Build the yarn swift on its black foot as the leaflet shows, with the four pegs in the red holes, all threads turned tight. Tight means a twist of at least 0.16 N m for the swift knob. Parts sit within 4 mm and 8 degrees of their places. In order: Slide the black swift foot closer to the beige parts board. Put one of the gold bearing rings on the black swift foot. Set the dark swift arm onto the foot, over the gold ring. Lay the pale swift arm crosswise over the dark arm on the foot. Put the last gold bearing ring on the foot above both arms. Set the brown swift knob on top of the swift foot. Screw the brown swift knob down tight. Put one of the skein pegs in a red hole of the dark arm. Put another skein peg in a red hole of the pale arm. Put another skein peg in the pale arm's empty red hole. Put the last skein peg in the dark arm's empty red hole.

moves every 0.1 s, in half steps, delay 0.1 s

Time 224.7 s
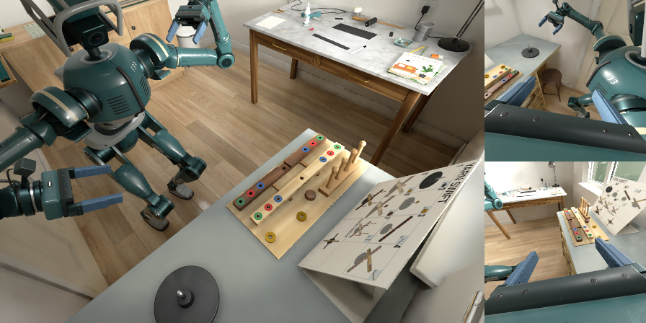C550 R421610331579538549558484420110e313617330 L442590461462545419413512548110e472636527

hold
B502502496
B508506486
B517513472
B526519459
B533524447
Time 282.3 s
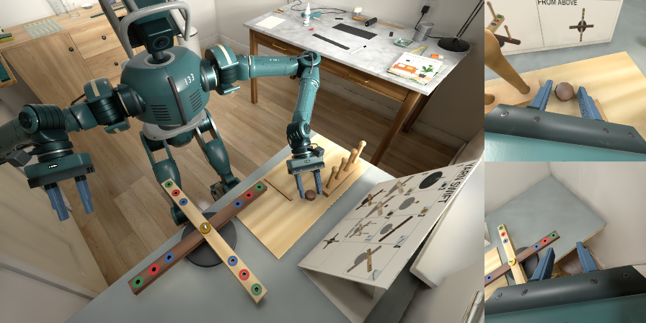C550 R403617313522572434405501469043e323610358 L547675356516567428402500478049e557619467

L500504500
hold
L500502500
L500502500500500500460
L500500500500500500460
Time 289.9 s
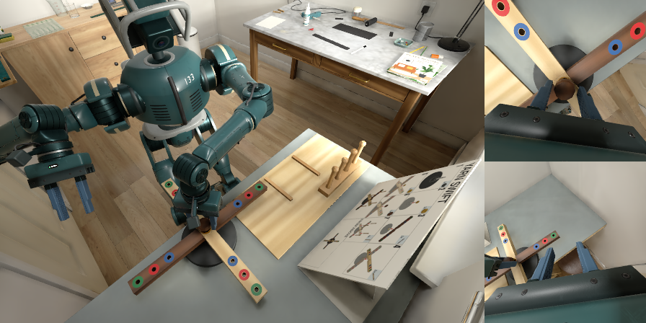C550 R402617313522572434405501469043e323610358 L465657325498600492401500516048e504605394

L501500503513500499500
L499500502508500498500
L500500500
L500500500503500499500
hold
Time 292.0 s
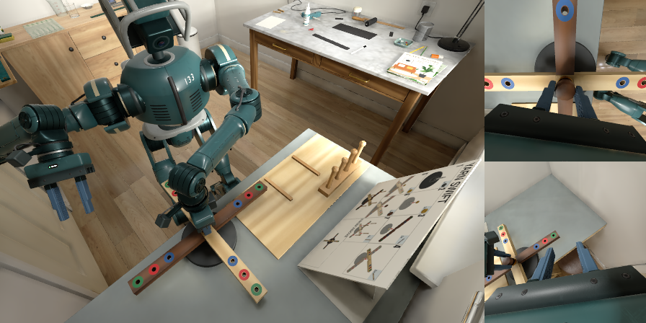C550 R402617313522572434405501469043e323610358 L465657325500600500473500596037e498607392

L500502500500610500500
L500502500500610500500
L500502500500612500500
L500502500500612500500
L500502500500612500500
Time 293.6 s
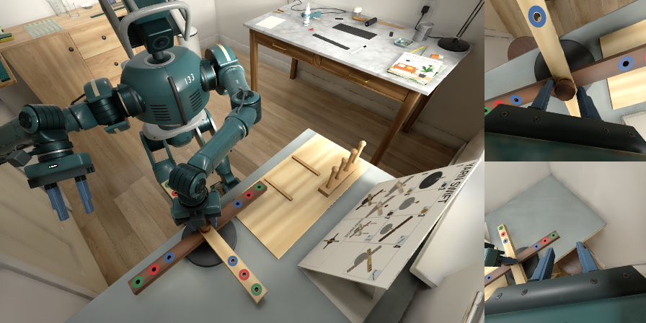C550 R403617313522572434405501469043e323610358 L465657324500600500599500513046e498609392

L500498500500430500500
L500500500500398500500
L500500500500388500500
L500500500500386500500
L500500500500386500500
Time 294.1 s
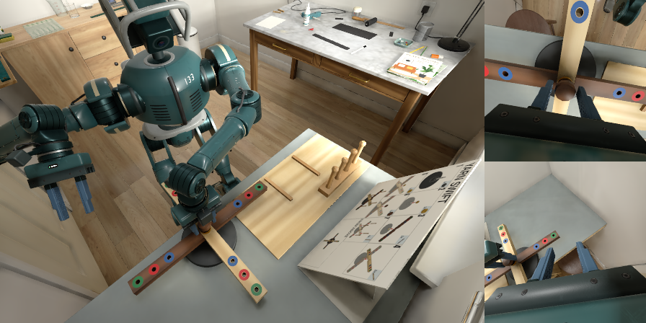C550 R402617313522572434405501469043e323610358 L465657325500600500564500577046e498608392

L500500500500388500500
L500500500500388500500
L500500500500388500500
L500498500500388500500
L500498500499386502500
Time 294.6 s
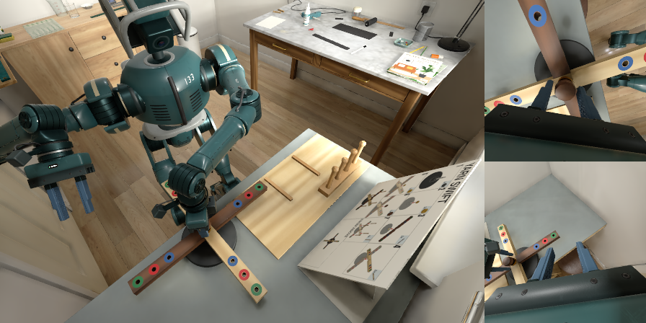C550 R403617313522572434405501469043e323610358 L465657325501600500466500594046e497607392

L500500500499386502500
L501500498500402500500
L500500500502432501500
L500500500502454501500
L500502500500462500500
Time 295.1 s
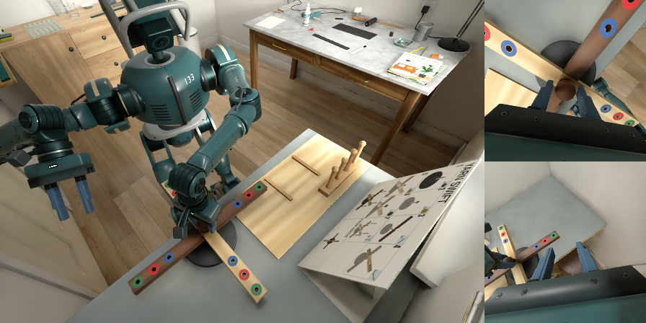C550 R402617313522572434405501469043e323610358 L465657324500600500408500539046e498607392

L500500500500464500500
L500500500500464500500
L500500500500462500500
L500500500500462500500e499490502
L500500500500464500500
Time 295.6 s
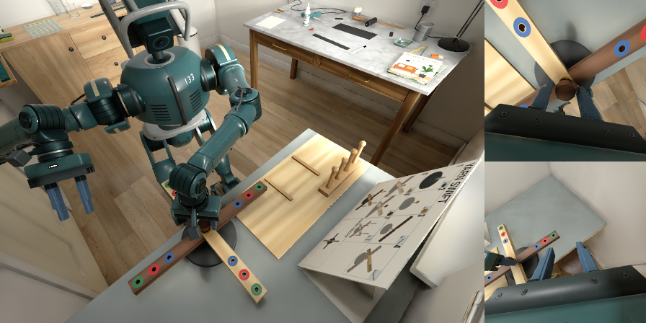C550 R403617313522572434405501469043e323610358 L465657324500600500400500505046e497606393

L500500500500464500500
L500500500500462500500
L500500500500464500500
L500500500500448500500
L500500500500416500500
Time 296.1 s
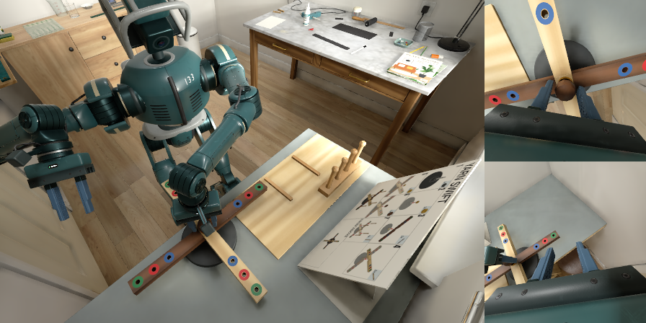C550 R402617313522572434405501469043e323610358 L465657324500600500405500470046e497605393

L500500500500394500500
L500500500500388500500
L500500500502388501500
L498500499502386501500
L500500500500388500500
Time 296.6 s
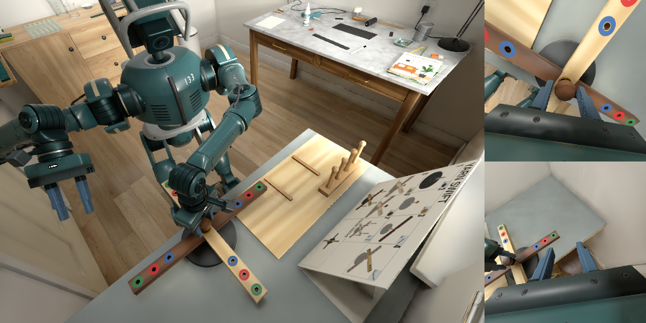C550 R403617313522572434405501469043e323610358 L465657324500600500471500404046e497604393

L500498500500388500500
L500498500500412500500
L500500500500454500500
hold
hold
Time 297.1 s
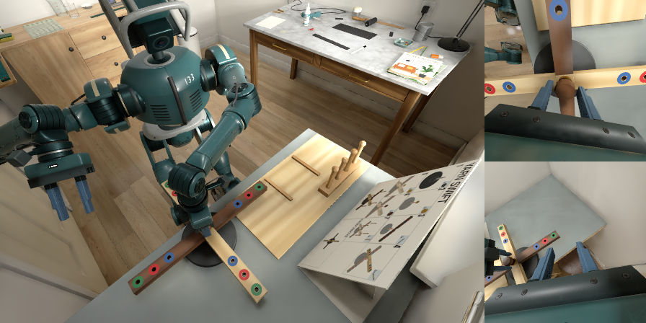C550 R402617313522572434405501469043e323610358 L465657324500600500541500409046e497603393

L500500500500500500483
hold
hold
hold
hold
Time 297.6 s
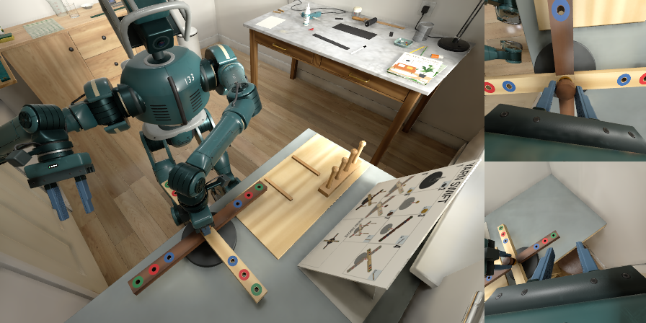C550 R402617313522572434405501469043e323610358 L465657325500600500541500409036e497603393

hold
L500500500500526500490
L500500500500570500500
L500500500500602500500
L500500500500612500500
L500500500500612500500
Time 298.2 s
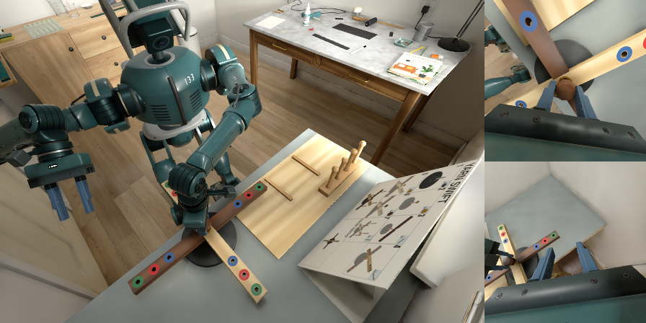C550 R402617313522572434405501469043e323610358 L465657325500600500478500402036e497604393

L501500498500612500500
L501500498498614499500
L501500498498612499500
L501500498500596500500
L501500498500568500500
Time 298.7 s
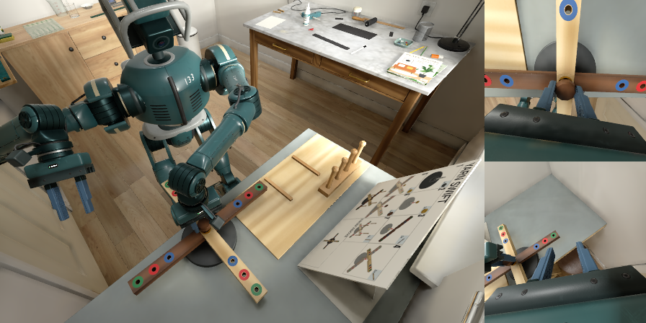C550 R402617313522571434405501469043e323610358 L465657325500600501406500465036e497605393

L501500498500546500500
L501500498500538500500
L501500498498536499500
L501500498498538499500
L501500498500538500500
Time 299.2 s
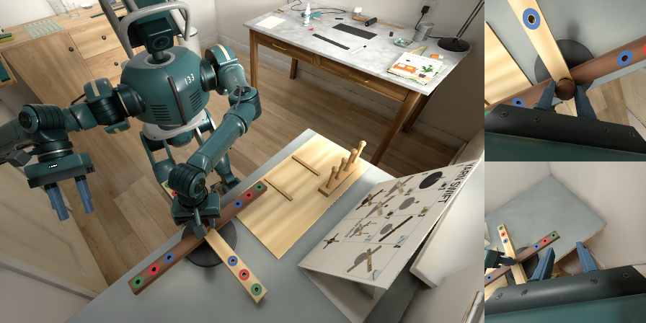C550 R402617313522571434405501469043e323610358 L465657325500600500400500503036e497606393

L501500498500536500500
L501500498498536499500
L501500498500538500500
L501500498500538500500
L500500500498536499500
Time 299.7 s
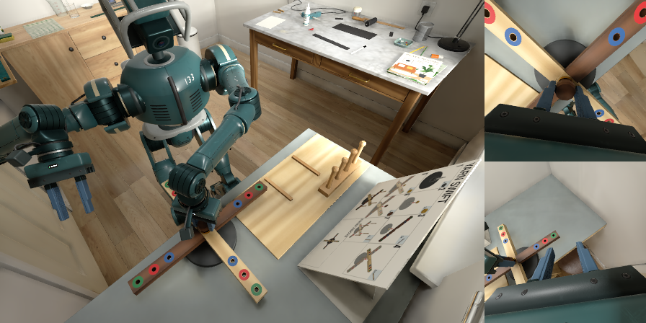C550 R402617313522571434405501469043e323610358 L465657325500600501407500536036e497606392

L500500500499536502500
L500500500500538500500
L500500500500538500500
L500500500500536500500
L500500500500538500500
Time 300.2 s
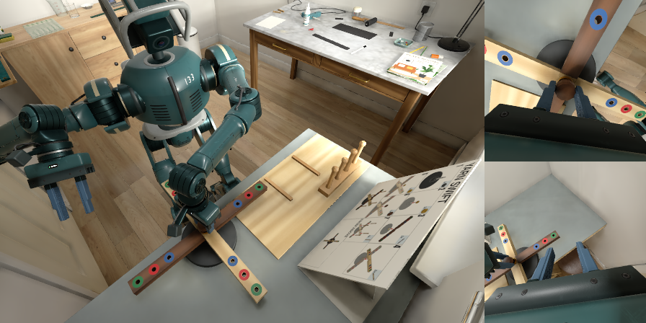C550 R402617313522572434405501469043e323610358 L465657325500600500424500565036e497607393

L500500500500538500500
L500500500500554500500
L500502500500582500500
L500502500500604500500
L500502500500612500500
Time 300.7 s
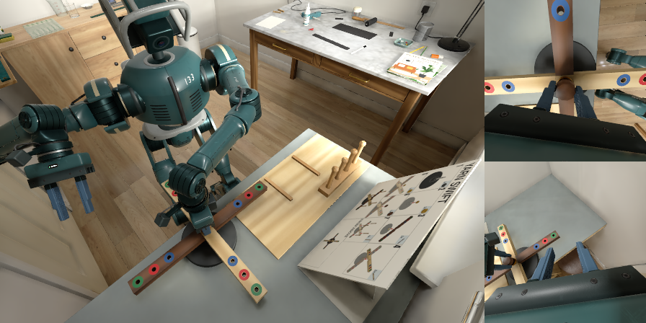C550 R402617313522571434405501469043e323610358 L465657325500600500477500597036e497607392

L500502500500614500500
L500502500500612500500
L500502500500612500500
L500502500500614500500
L500502500500614500500
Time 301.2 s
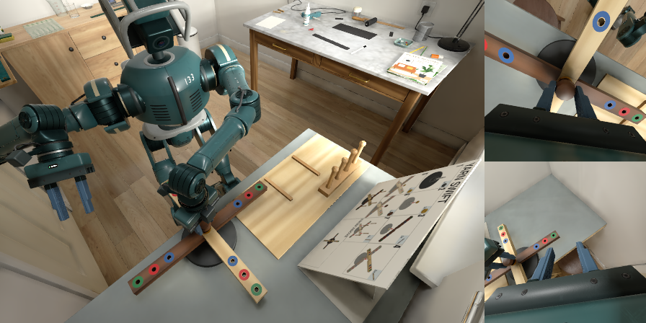C550 R402617313522572434405501469043e323610358 L465657324500600500572500569036e497608392

L500502500500614500500
L500502500500590500500
L500502500499544502500
hold
hold
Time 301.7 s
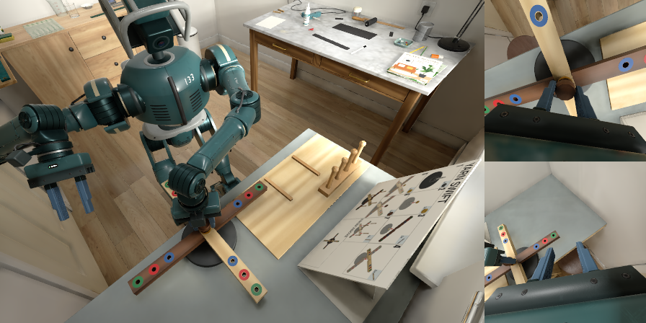C550 R402617313522572434405501469043e323610358 L465657324500600500599500514036e498608392

L500502500500500500510
hold
hold
hold
L500498500499492502500
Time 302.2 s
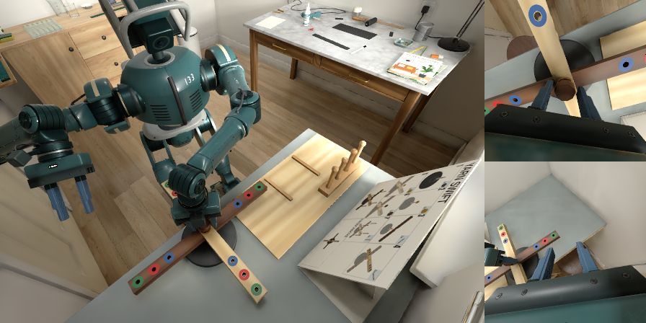C550 R403617313522572434405501469043e323610358 L465658324500600500599500514046e498609392

L500498500500454500500
L500500500500412500500
L500500500500390500500
L500500500500386500500
L500500500500386500500
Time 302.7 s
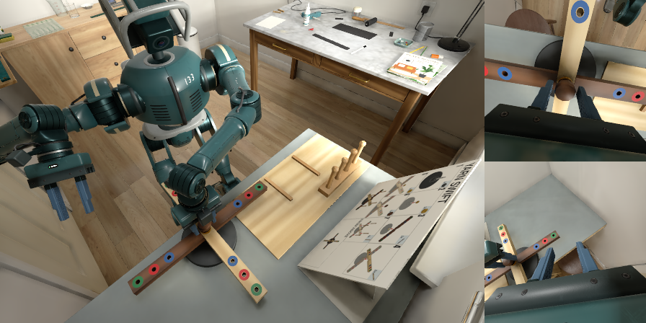C550 R403617313522572434405501469043e323610358 L465658325500600500564500577046e498608392

L500500500500386500500
L500500500500386500500
L500498500499388502500
L498498499499388502500
L501500498500386500500
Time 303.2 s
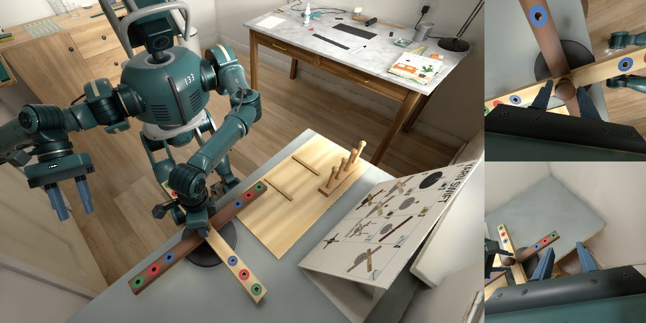C550 R403617313522572434405501469043e323610358 L465657324500600500466500594046e498607392

L500500500500386500500
L500500500500388500500
L500500500502386501500
L500500500502392501500
L500500500500418500500
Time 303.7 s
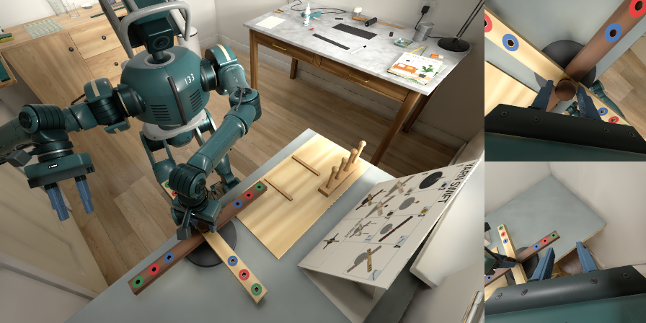C550 R402617313522572434405501469043e323610358 L465657324500600500402500519046e497607392

L500500500500446500500
L500500500500460500500
L500500500500464500500
L500500500500464500500
L500500500500458500500
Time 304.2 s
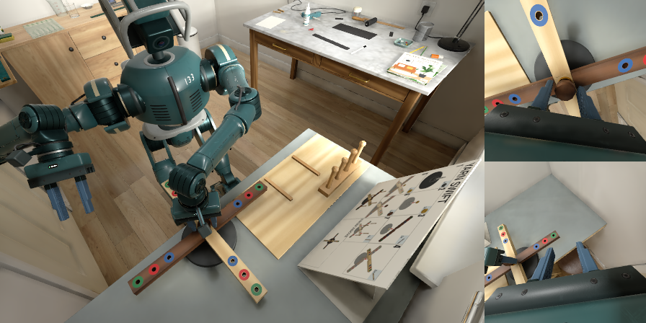C550 R402617313522572434405501469043e323610358 L465657324500600500403500478046e497606393

L500500500500432500500
L500500500500404500500
L500500500500390500500
L500500500500388500500e499488502
L500500500500386500500
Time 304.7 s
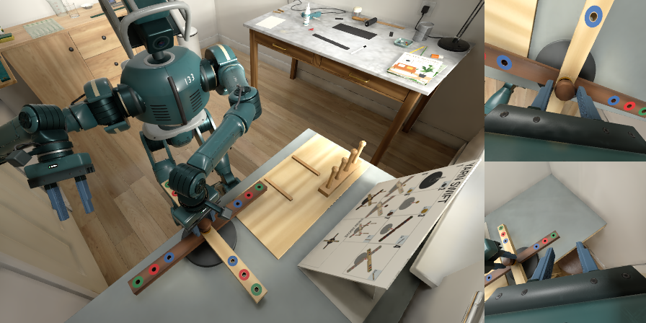C550 R403617313522572434405501469043e323610358 L465658324500600500451500413046e497605393

L500500500500386500500
L499500502502388501500
L500500500502394501500
L500500500500432500500
hold
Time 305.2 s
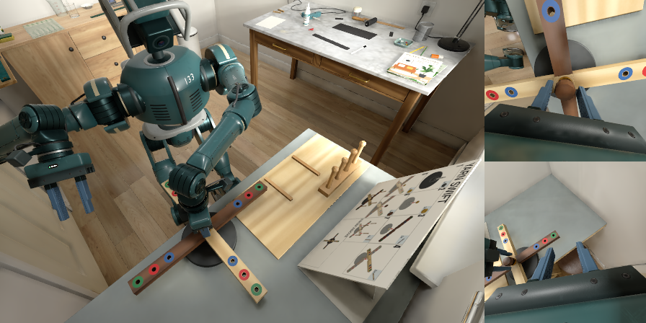C550 R402617313522572434405501469043e323610358 L465658324500600500539500408046e497603393

L500500500500496500500
L500500500500500500483
L500500500
hold
hold
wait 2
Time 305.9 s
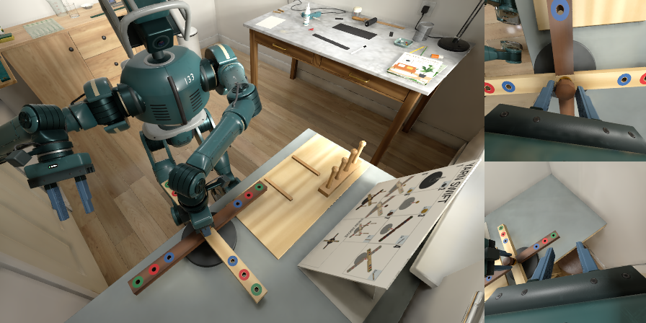C550 R402617313522572434405501469043e323610358 L465658325500600500541500409037e497603393

L500500500500508500500
L500500500500546500500
L500500500500588500490
L500500500500608500500
L501500498500614500500
